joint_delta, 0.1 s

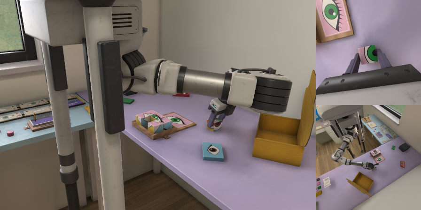R joints 58 87 -102 111 96 -63 -39, 698 57 34, 1 35 -94, 100 -2 0, 49. Torso joints 616. Base. Camera -103 -607 521, 56 74 -38, 80 -60 1

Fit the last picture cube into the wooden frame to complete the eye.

R498503500501498498504513 B500500500
